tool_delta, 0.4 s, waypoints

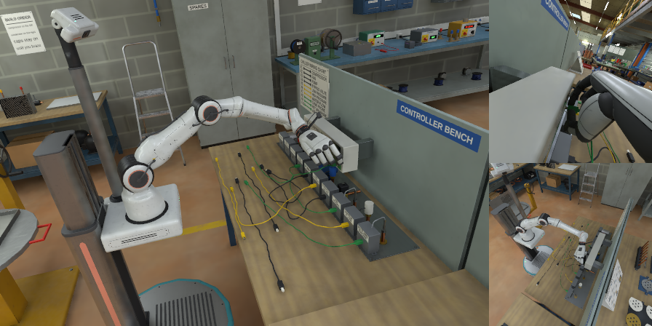R 310 719 1235, 46 86 -24, 19 -36 -91, 0, tips 21 54 153, 29 82 157, 9 64 89, -14 62 79, -32 60 72. Base. Camera 912, -5 47 88, 99 11 0

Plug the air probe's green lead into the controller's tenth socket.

R506496503500500499500t506517491i500481489m500500500r500500500l501500500 B500500500
